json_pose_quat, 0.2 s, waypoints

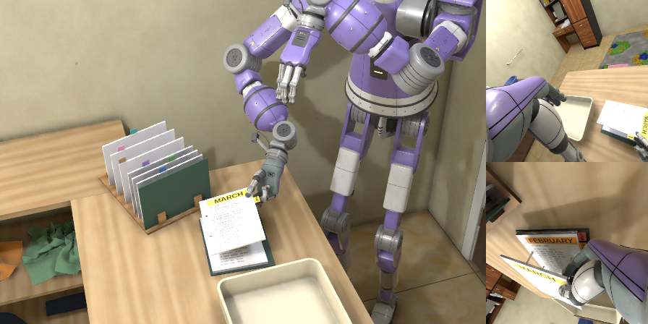R 504 -183 97, 98 -4 17, 18 17 -97, 1, tips 16 40 123, 23 56 124, 6 56 124, -10 43 56. L 480 -66 475, 0 0 -100, -100 0 0, 96, tips 15 12 123, 21 -106 124, 4 -106 125, -13 -107 122. Base. Camera 1766 554 1378, -67 -40 -62, -49 87 -4
{"right": {"position": [0.504, -0.183, 0.097], "rotation": [0.575, -0.403, 0.502, -0.505], "gripper": 0.001, "thumb": [0.016, 0.040, 0.123], "index": [0.023, 0.056, 0.124], "middle": [0.006, 0.056, 0.124], "ring": [-0.010, 0.043, 0.056]}, "left": {"position": [0.480, -0.066, 0.475], "rotation": [0.001, 0.708, -0.707, 0.002], "gripper": 0.096, "thumb": [0.015, 0.012, 0.123], "index": [0.021, -0.106, 0.124], "middle": [0.004, -0.106, 0.125], "ring": [-0.013, -0.107, 0.122]}, "base": [0.000, 0.000, 0.000]}

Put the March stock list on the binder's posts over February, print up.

{"right": {"position": [0.504, -0.183, 0.089], "rotation": [0.577, -0.404, 0.503, -0.500], "gripper": 0.000, "thumb": [0.018, 0.059, 0.115], "index": [0.022, 0.049, 0.121], "middle": [0.005, 0.050, 0.121]}}
